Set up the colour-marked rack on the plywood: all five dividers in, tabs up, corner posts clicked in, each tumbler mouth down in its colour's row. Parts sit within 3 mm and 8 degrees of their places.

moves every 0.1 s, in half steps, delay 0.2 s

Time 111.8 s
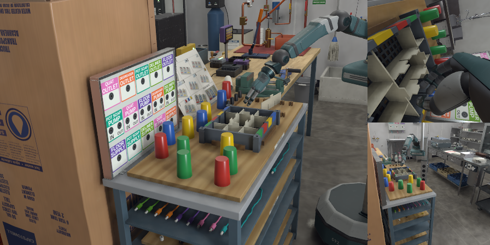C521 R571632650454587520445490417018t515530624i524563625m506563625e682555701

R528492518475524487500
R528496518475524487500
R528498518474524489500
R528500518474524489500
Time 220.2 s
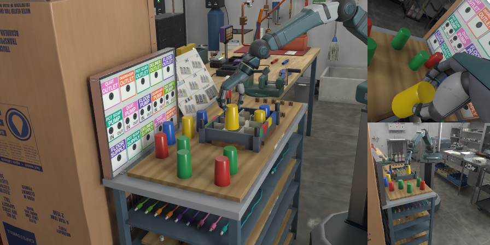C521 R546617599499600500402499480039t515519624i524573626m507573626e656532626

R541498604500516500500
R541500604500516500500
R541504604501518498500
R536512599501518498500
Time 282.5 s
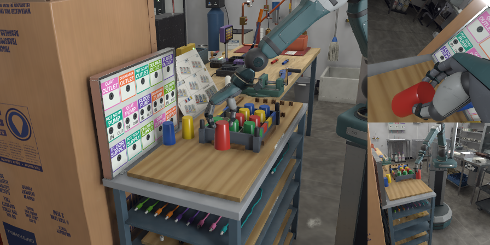C521 R530615548500600499400500502039t515519624i524573625m507573625e631512551

R509496611500524500500
R509498611500524500500
R511500611502522501500
R513500612502522501500
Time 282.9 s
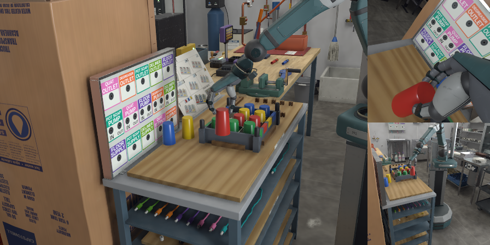C521 R532612573500600499402500521039t515519624i524573625m507573625e634511557

R512502609501522498500
R512502609501522498500
R513500612502522501500
R514500610502520501500
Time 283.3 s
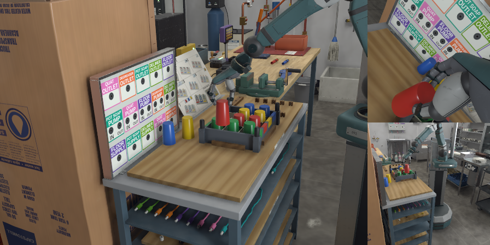C521 R535612596500600499407501537039t515519624i524573625m507573625e632513563

R514500610502520501500
R512508608500520500500
R513518606500518500500
R512532584502514501500
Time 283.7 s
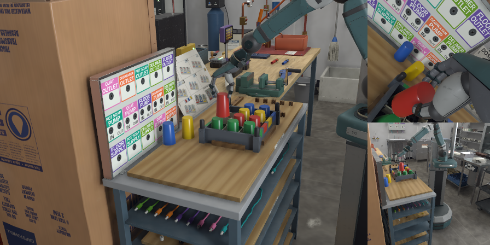C521 R537613619500600500414500551039t515519624i524573625m507573625e629515571

R507544547
R503540516
R501520503500500500500
R502504501
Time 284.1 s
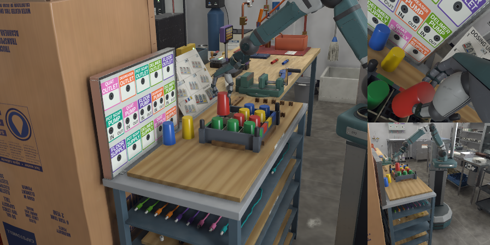C521 R539620633500600500418500558039t515519624i524573625m507573625e625519577

hold
hold
R501526503
R501554503
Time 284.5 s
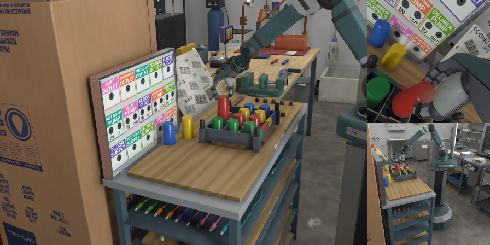C521 R539622633500600500419500558039t515519624i524573625m507573625e624520577

R499570502500500500500
R500572500
R501558498
R501538498
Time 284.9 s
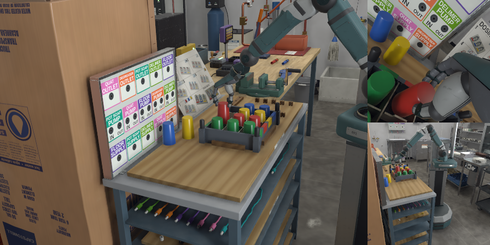C521 R539633634500600500419500558039t515519624i524573625m507573625e619524581

R501518498
hold
hold
hold
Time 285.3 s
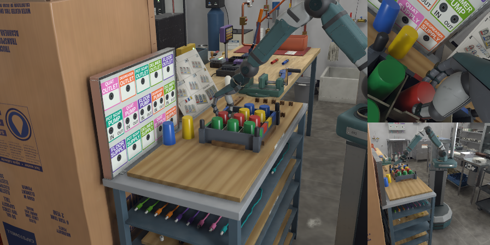C521 R539640633500600500419500558039t515519624i524573625m507573625e617526583

Rt500508499i500496499m500496499
Rt500503500i500499500m500498500
Rt500499500i500501500m500501500
Rt500497500i500503500m500503500
Rt500495500i500505500m500505500
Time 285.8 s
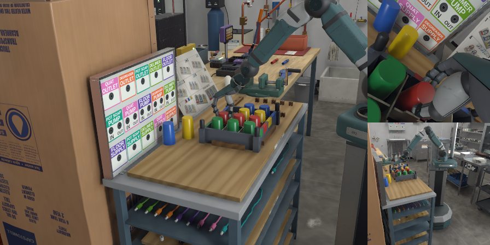C521 R539640633500600500419500558041t515518625i524573625m507574626e617526583

Rt500495500i500506500m500506500
Rt500497500
Rt500499500
R500496500t500501500
